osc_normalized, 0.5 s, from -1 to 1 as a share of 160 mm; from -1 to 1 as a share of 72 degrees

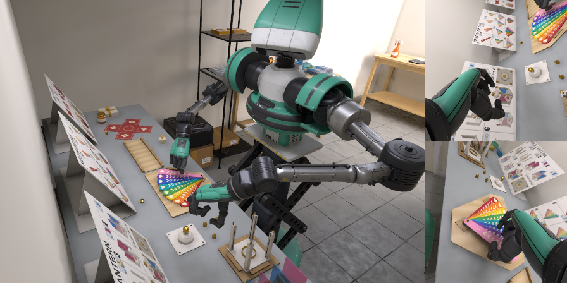R 363 -146 45, 6 4 -100, 57 82 6, 20, tips 16 22 106, 17 71 108, 7 43 74, -10 40 66, -21 39 60. L 513 279 202, 30 4 -95, -49 86 -12, 19, tips 16 -23 106, 17 -71 108, 7 -43 74, -10 -40 66, -22 -39 59. Base. Camera 800 743 747, -47 -73 -49, -86 51 6

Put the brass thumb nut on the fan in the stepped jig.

[0.051, 0.054, 0.001, -0.018, 0.016, 0.000, 0.73, 0.003, 0.029, 0.000, 0.006, -0.032, 0.000, 0.000, 0.000, 0.000, 0.000, 0.000, 0.000, 0.000, 0.000, 0.000, 0.000, 0.000, 0.000, 0.000, 0.000, 0.000, 0.58, 0.000, 0.000, 0.000, 0.000, 0.000, 0.000, 0.000, 0.000, 0.000, 0.000, 0.000, 0.000, 0.000, 0.000, 0.000, 0.000, 0.000, 0.000]
